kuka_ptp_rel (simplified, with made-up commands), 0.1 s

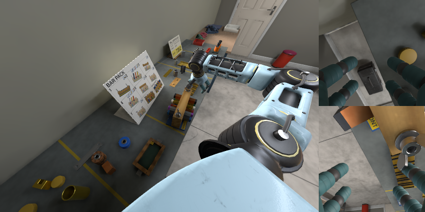R joints 96 92 -101 108 62 -91 12, 399 -552 151, 4 -45 -89, 100 9 0, 67, tips 18 -38 131, 19 45 131, -19 38 131, -19 -38 131. L joints 69 91 -64 96 91 -94 96, 401 510 181, 0 0 -100, 1 -100 0, 38, tips 19 27 131, 19 -26 131, -19 -27 131, -19 27 132. Torso joints 734. Base. Head -35 50. Camera 116 -45 580, 53 -38 -76, -58 -81 0

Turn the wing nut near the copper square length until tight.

R: PTP_REL {A1 -0.27, A2 0.28, A3 0.08, A4 1.91, A5 -0.45, A6 -0.71, A7 0.92}
R: GRIP(51.5)
R: SET_index({index_x 0.0, index_y -1.3, index_z -0.7})
L: GRIP(38.2)
